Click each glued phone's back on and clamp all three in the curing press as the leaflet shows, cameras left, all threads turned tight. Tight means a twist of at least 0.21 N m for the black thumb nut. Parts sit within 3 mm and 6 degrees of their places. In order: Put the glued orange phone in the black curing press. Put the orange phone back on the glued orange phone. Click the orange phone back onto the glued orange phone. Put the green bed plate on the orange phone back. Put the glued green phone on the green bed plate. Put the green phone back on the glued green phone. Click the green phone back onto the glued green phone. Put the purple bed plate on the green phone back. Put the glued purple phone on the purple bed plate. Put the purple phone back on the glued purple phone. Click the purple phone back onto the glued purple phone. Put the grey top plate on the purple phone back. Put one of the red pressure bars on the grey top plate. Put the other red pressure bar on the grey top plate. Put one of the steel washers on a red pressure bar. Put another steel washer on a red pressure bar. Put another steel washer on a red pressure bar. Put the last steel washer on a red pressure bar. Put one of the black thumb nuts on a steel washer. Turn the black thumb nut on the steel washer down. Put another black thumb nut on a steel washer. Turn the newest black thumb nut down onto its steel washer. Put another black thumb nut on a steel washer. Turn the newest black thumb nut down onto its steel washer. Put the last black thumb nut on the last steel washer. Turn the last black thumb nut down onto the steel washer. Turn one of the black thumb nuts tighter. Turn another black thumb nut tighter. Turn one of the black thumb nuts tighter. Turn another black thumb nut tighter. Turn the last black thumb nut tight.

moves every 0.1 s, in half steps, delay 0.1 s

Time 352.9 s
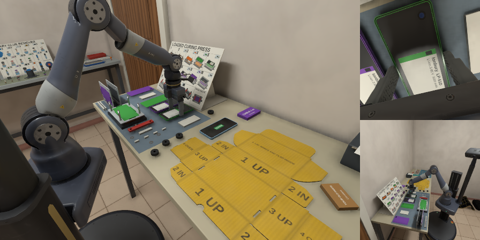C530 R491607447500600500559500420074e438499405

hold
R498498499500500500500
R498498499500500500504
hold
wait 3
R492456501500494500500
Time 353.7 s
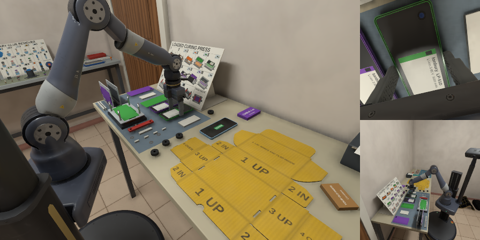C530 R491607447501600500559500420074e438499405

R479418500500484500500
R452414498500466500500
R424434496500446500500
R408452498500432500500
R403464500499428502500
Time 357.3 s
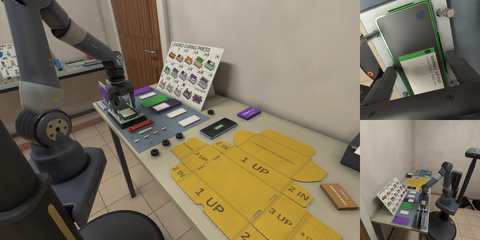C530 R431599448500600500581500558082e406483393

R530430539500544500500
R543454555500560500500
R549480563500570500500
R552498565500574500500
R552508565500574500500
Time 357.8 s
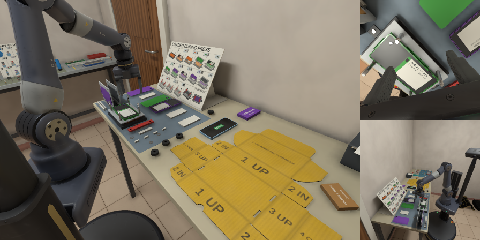C530 R441586460500600500599500512082e407484394

R552512565500574500500
R552514565500576500500
R551518564501574498500
R551524564501574498500
R544538556503564500500
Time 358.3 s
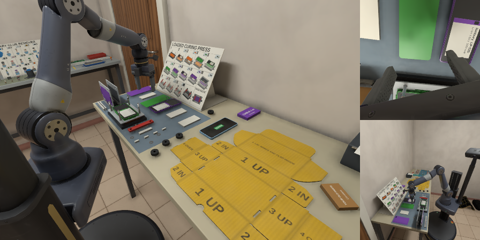C530 R455590478500600499584499445082e418493411

R535556542503548500500
R522550524501530498500
R508524509
R500504500
R497498497500500500500
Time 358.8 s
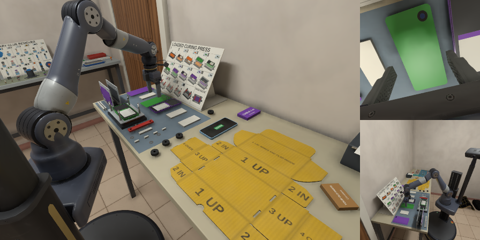C530 R462600486501600500562500422082e425502422

hold
hold
R500522497
R500544497
R500544497
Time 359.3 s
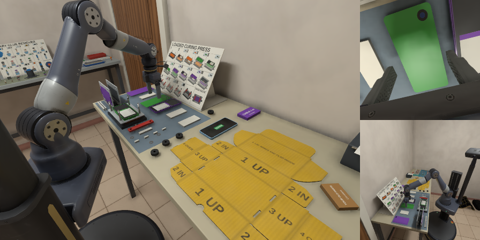C530 R462603486500600500562499422082e425502422

R500530497
R500516497
hold
hold
R498498499502500501497
hold
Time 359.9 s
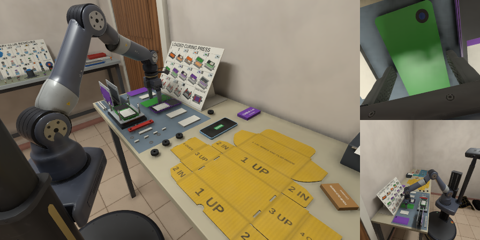C530 R462609486500600500562500422082e426505425

hold
R501498498500500500497
hold
R500498500500500500497
R498498499
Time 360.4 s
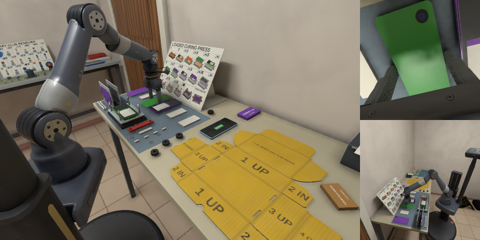C530 R462609486500600500562500422076e426505424

R498498499501500498497
hold
R498498499500500500497
hold
hold
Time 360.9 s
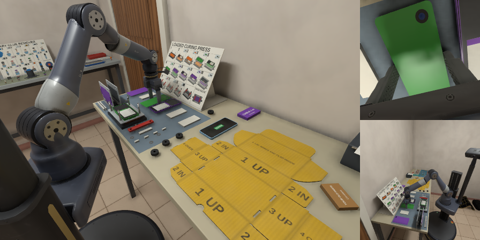C530 R462608486500600501562500422073e426505424

R493458489500488500500
R482420475500474500500
R465416455500452500500
R451436437500432500500
R446450431500422500500
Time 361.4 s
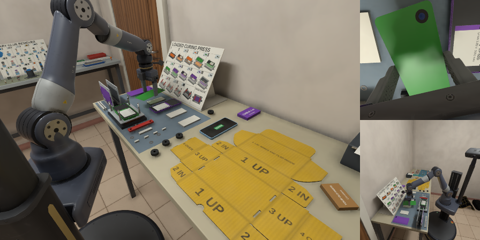C530 R456595479500600501581500441073e421497416

R443456428500420500500
R443460428498420499500
R443458428498418499500
R443458428499420502500
R444464429499420502500
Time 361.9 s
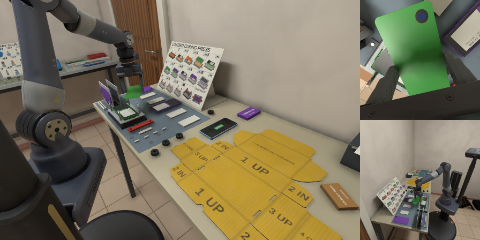C530 R441583460501600501599499513073e408485396

R449492436499428502500
R459522450498442499500
R475548471500466500500
R491564489499486502500
R501570498
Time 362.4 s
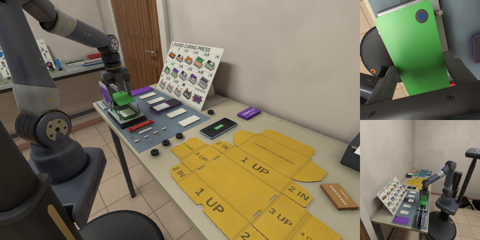C530 R430587447500600501580499559073e401481383

R503564500
R500538500
hold
hold
hold
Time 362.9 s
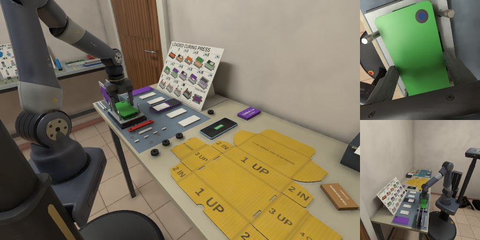C530 R430598447500600500580500560073e405483391

hold
hold
R501500498
R503500500
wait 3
R500508500
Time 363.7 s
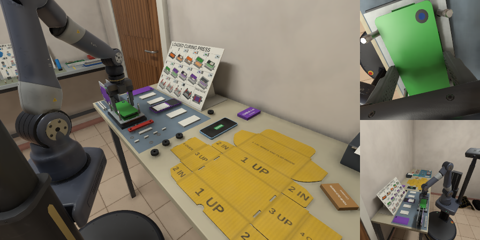C530 R431598447500600500580500560073e405483391

R500516500
R498516499
R498510499
hold
hold
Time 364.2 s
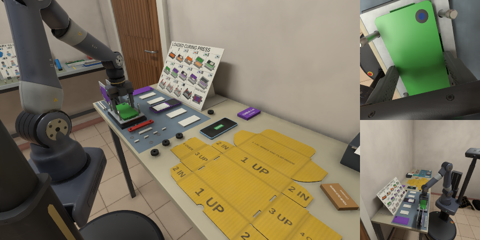C530 R430601447500600500580500560073e406483393

R500500500500500500509
hold
hold
R501500498
R501498498
R500492500
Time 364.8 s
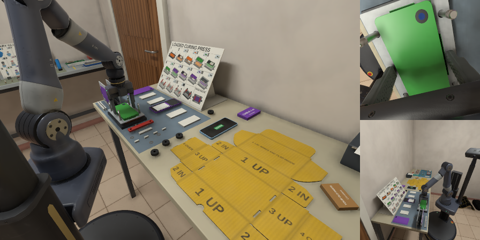C530 R430601447500600500580500560082e406484394

R500486500
R500488500
hold
hold
R500500497500500500474
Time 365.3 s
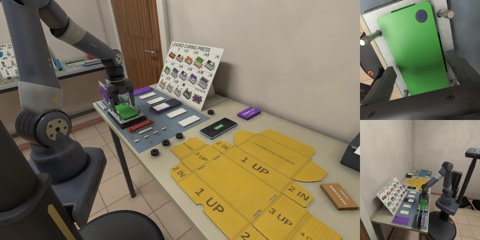C530 R430599448500600500580500560082e405483392

hold
R500500500
hold
hold
hold
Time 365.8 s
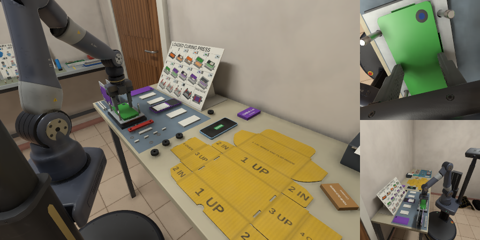C530 R430599447500600500580500560056e405483392

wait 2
R500500500
R500506500
R500514500
R501518498
R501518498
R501526498
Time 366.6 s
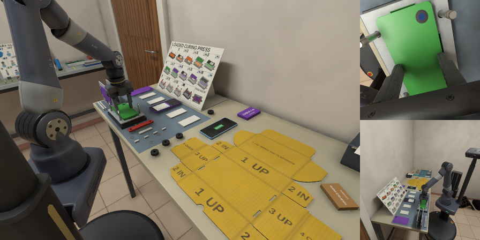C530 R430601448500600500580500560056e406483393

R500532500
hold
hold
R498512499
R497490500
R484458513
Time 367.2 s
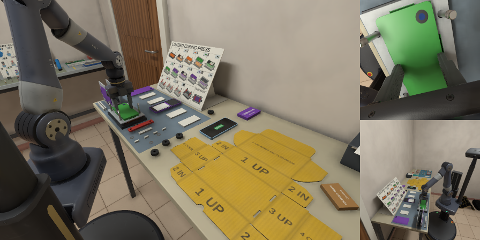C530 R430601448500600500580500560056e406484394

R470428527
R454426539
R444438547
R439444551
R439446551
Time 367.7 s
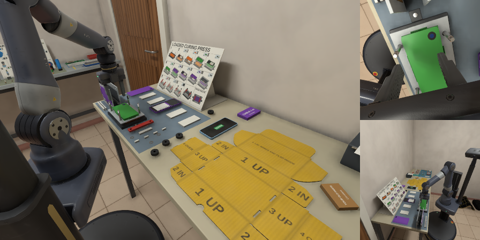C530 R421586456501600500580500560056e400482388

R438444552
R438444552
R439446551
R443448549
R464468530
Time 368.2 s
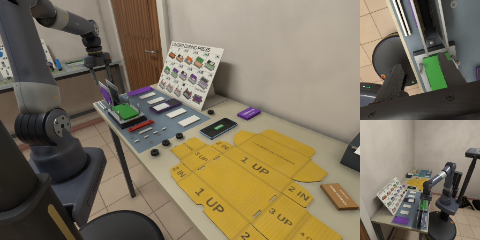C530 R404571470501600500580500560056e397482392

hold
hold
hold
hold
hold
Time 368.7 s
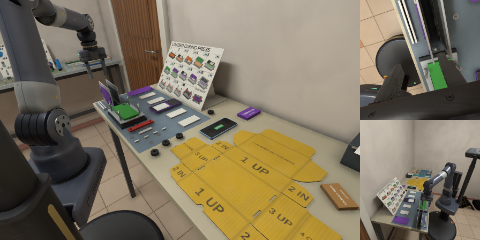C530 R400567474500600500580500560056e396483394

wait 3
R498512512500500500462
R495524525
R493530530
R493528530
R494526529
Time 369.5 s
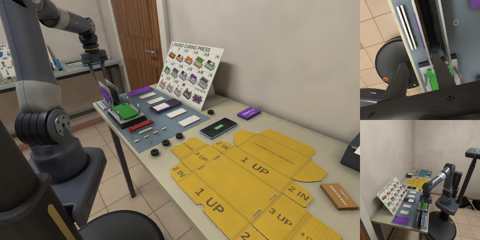C530 R399571478500600500580500560035e396485399

R492526528
R492528528
R493528523
R497530513
R499528504
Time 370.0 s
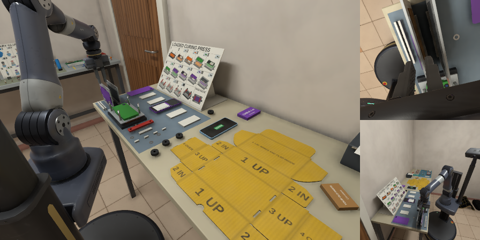C530 R397578486500600500580500560018e395488409

R500528500
R501526498
R501516498
hold
hold
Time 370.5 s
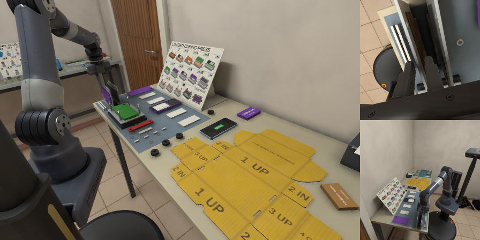C530 R397586487500600500580500560018e395490412

hold
hold
R501500498500500500482
hold
hold
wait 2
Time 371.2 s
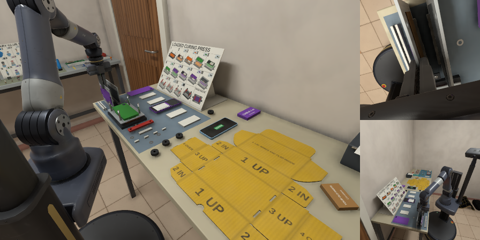C530 R397586487500600500580500560004e395490412

hold
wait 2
R500470497
R498440490497496497500
R491418474488484490500
R484412457476470482500
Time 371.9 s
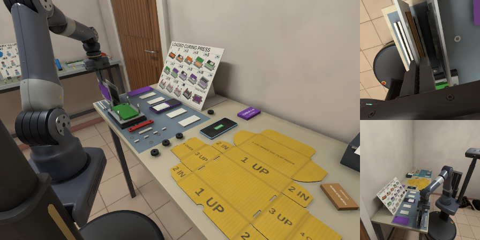C530 R396578485502600498579500562003e395489409

R485416446468460476500
R492432441464454472500
R502456442462450471500
R509476442459450471500
R512486445458450470500
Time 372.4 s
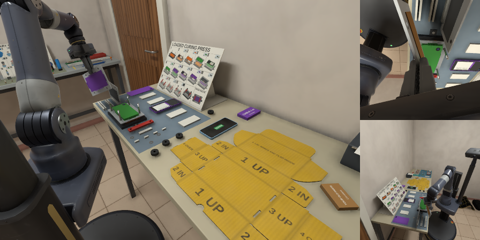C530 R394561471532591474549508587003e389487406

R514488446459450468500
R514488449460450469500
R514490452460450469500
R516494456459450471500
R519496459458450470500
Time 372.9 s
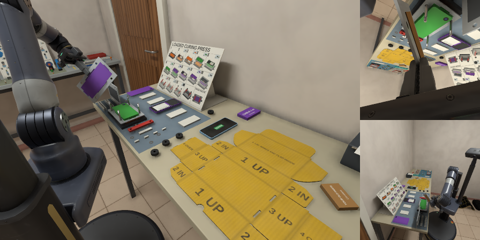C530 R398558458570564468511535593003e383487405

R523500464460452469500
R523506467460450469500
R525510471460450469500
R526514475460452469500
R527518478460452469500
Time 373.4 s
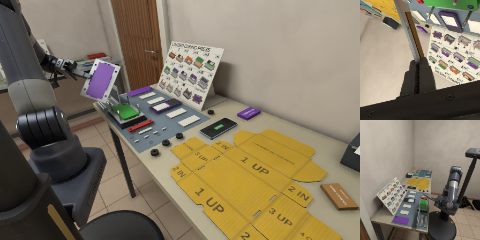C530 R404560449595531489486568572003e379487400

R527522481461452472500
R527526481461452472500
R527526481460452469500
R525526482460450469500
R524528484462452471500
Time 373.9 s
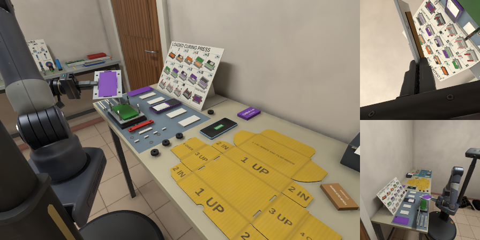C530 R410567444596506528484593532003e375487399

R523530482460452469500
R520528483464456472500
R513516488477474483500
R504504495494492495500
hold
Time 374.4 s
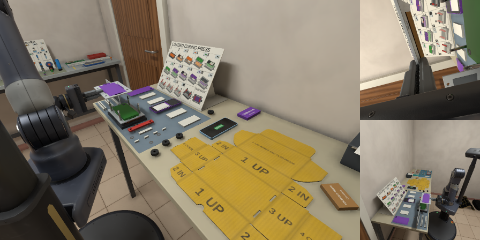C530 R415573441580500560499600500003e370489402

hold
R503498500
R503498500501500498500
R510512501
R524534502
R533548504
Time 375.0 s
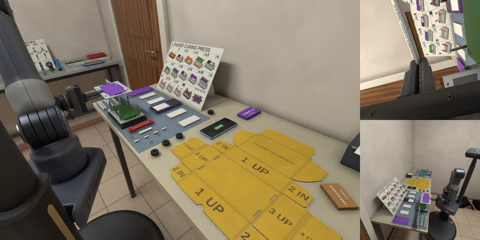C530 R415574441580500560499600501003e369490404

R535552506
R529550503501500498500
R516546500
R506536500
R503524500
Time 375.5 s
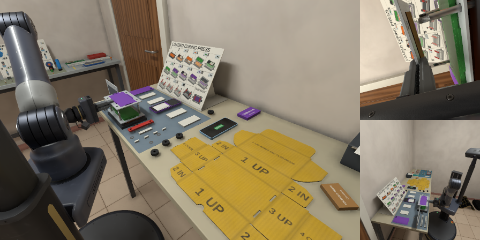C530 R422588442580499560500600501003e364508428

R501512498
hold
hold
hold
hold
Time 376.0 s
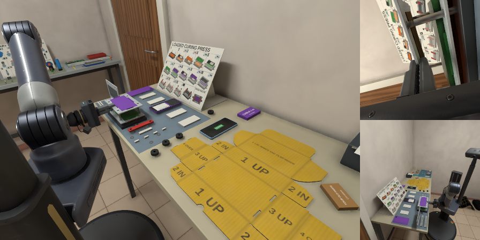C530 R422591442580499560500600501003e362513432

R503506500
R503514500
R501516498
R501512498
hold
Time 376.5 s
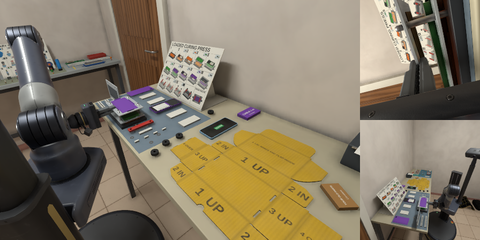C530 R422594442580499560500600501003e360517435

hold
hold
hold
R500512500
R500524500
R501524498
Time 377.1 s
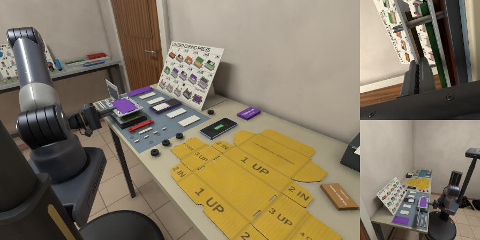C530 R422596442580499560500600501003e360519436

R501518498
hold
R501502498
hold
hold
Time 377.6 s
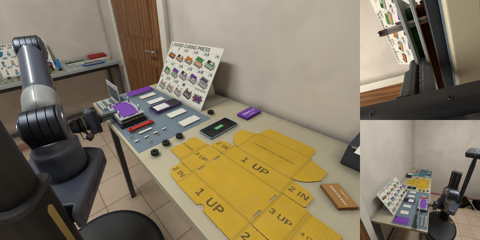C530 R422600442580499560500600501003e358526440

R501498498499500502510
R501498498499500502506
hold
R498500499
R486500488
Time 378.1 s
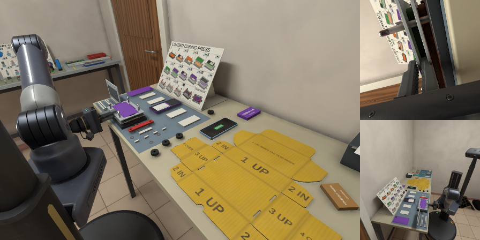C530 R422600442580499560500600501008e358525439

R473496480502500501540
R463476485503502503540
R463454497505508507540
R476440503518524515540
R497438503532542524540
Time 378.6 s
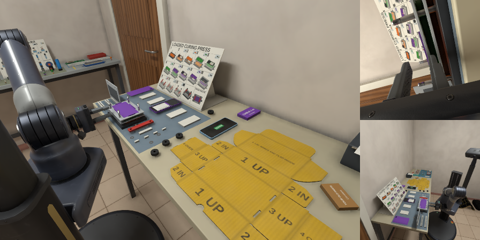C530 R415594440581499558498600503033e351515427

R506442502540550531540
R509446502541554532533
R510452501542554530500
R511458499542552530500
R516468500542552530500
